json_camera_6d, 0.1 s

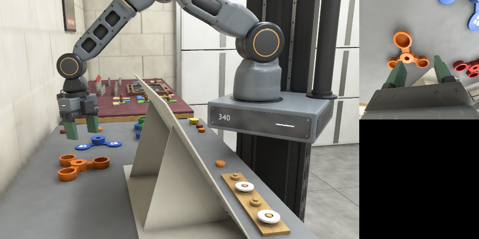R -278 35 938, 9 97 21, 56 -23 80, 63. Base. Camera 360, -1 -97 -25
{"arm": {"position": [-0.278, 0.035, 0.938], "rotation": [-0.822, -0.046, 0.568, 0.563, -0.226, 0.795], "gripper": 0.063}, "base": [0.000, 0.000, 0.000]}

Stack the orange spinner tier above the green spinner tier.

{"arm": {"position": [-0.297, 0.063, 0.914], "rotation": [-0.760, -0.151, 0.632, 0.650, -0.197, 0.734], "gripper": 0.063}, "base": [0.000, 0.000, 0.000]}
